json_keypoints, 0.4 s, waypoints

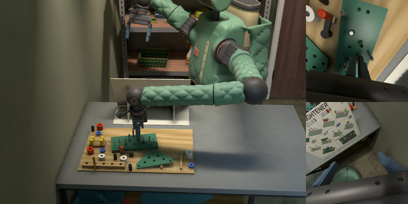R 549 -21 329, 33 27 -90, 64 -77 0, 110. L 764 436 55, 0 0 -100, -33 -95 0, 7. Base. Camera 1322 1781 1140, -36 -77 -53, -90 44 -2
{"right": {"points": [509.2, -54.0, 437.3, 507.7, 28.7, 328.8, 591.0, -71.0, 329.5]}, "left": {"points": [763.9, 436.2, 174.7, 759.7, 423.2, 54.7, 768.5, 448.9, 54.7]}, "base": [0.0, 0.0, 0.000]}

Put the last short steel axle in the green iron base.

{"right": {"points": [509.3, -54.2, 437.2, 507.7, 28.7, 328.8, 591.1, -71.1, 329.3]}, "left": {"points": [764.3, 435.6, 173.6, 757.9, 415.6, 53.6, 771.6, 455.4, 53.6]}, "base": [-0.1, 0.0, 0.000]}
